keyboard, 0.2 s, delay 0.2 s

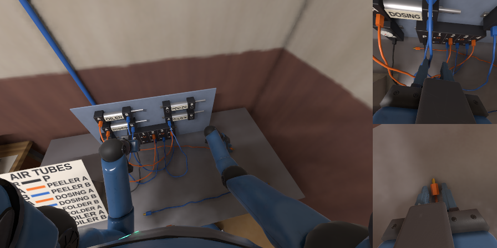R 280 833 465, 64 76 -4, -6 0 -100, 32. L -250 604 356, -5 82 57, 100 0 9, 31. Base. Camera 1601, 0 78 62, 100 0 0

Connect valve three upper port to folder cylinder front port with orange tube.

R> x30
